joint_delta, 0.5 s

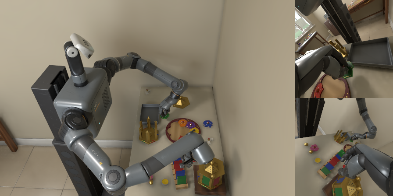R joints 61 52 -50 86 113 -89 -76, 562 -140 1006, 0 0 -100, -50 87 0, 21, tips 17 28 124, 25 66 125, 6 65 124, -13 40 66. L joints 16 67 -29 107 103 -96 -100, 385 306 860, -7 1 -100, 69 73 -4, 4, tips 17 -38 122, 24 -56 123, 6 -60 124, -14 -43 56. Torso joints 696. Base. Camera 591 -847 2050, -19 72 -67, 98 20 -6

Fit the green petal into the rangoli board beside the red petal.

R499500500500500500500501t500500500i500500500r500500500 L663315408366447511628496t502477490i499509497m500516492r500500499 B500500500
